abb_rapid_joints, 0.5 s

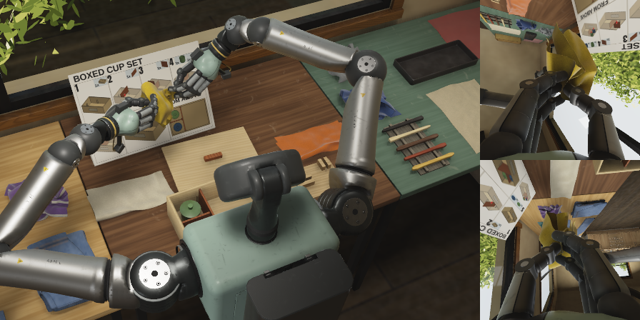R joints 128 34 -119 87 -25 54 -1, 597 -19 359, -3 75 -66, -100 -3 1, 0, tips 0 -7 146, 23 -3 145, 0 9 149, -23 -3 145. L joints 100 66 -87 122 -22 9 7, 569 68 364, 45 -86 -26, 89 46 0, 0, tips 0 14 143, 23 3 144, 0 -3 147, -23 4 145. Torso joints 613. Base. Camera -525 382 1554, 55 -30 -78, -42 -91 5
T_ROB_R: MoveAbsJ [128.3,34.1,-119.2,87.2,-24.6,53.6,-0.6], vmax, fine, tool0;
T_ROB_R: g_MoveTo 0.0;
T_ROB_R: Set_thumb [0.0,-7.5,145.6];
T_ROB_R: Set_index [23.0,-3.1,144.8];
T_ROB_R: Set_middle [0.0,8.9,149.4];
T_ROB_R: Set_ring [-23.0,-3.0,145.2];
T_ROB_L: MoveAbsJ [100.3,66.5,-87.4,122.0,-21.7,9.5,7.3], vmax, fine, tool0;
T_ROB_L: g_MoveTo 0.0;
T_ROB_L: Set_thumb [0.0,13.7,143.4];
T_ROB_L: Set_index [23.0,2.6,144.4];
T_ROB_L: Set_middle [0.0,-3.5,146.8];
T_ROB_L: Set_ring [-23.0,4.1,145.0];
Set_torso [612.9];
Set_base [0.0,0.0,0.0];

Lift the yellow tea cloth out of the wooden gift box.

T_ROB_R: MoveAbsJ [135.4,30.7,-122.8,85.3,-30.4,58.8,-2.0], vmax, fine, tool0;
T_ROB_R: Set_thumb [0.0,2.3,141.7];
T_ROB_R: Set_index [23.0,-3.2,144.8];
T_ROB_R: Set_middle [0.0,-2.7,145.0];
T_ROB_R: Set_ring [-23.0,-3.2,145.0];
T_ROB_L: MoveAbsJ [100.3,64.3,-87.1,118.7,-22.0,15.0,5.8], vmax, fine, tool0;
T_ROB_L: Set_thumb [0.0,10.0,142.3];
T_ROB_L: Set_index [23.0,3.0,144.2];
T_ROB_L: Set_middle [0.0,1.5,144.8];
T_ROB_L: Set_ring [-23.0,4.4,144.8];
